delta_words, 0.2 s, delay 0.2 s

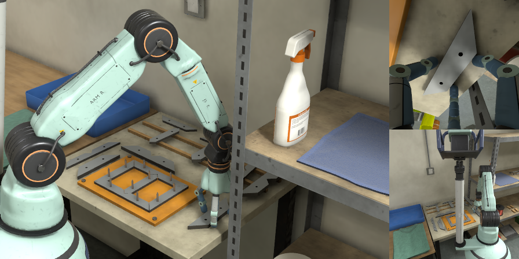R 72 1043 1471, -2 100 1, 79 2 -61, 67, tips 0 -39 146, 37 21 147, -37 21 147. Base. Camera 1059, 1 47 88, 100 -1 0

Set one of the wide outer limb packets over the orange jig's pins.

R right 0 close 21t500520500i500500500m500500500 B500500500
